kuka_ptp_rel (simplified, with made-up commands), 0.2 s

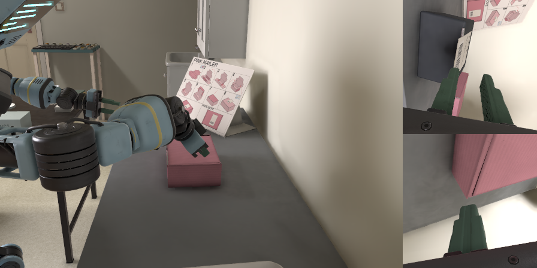R joints 134 52 -99 95 78 -46 53, 691 -247 133, 64 29 -71, -7 94 32, 0. L joints 63 83 -44 112 55 3 -69, 590 362 105, 86 -49 -16, 13 -9 99, 28. Torso joints 281. Base. Camera 267 -1084 538, 42 84 -35, 90 -44 2

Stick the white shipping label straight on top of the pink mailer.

R: PTP_REL {A1 -0.20, A2 -0.02, A3 -0.09, A4 -0.02, A5 -0.13, A6 0.17, A7 0.06}
L: PTP_REL {A1 -2.61, A2 -0.70, A3 1.19, A4 -0.90, A5 3.55, A6 2.81, A7 -4.63}
SET_torso({t1 1.6})
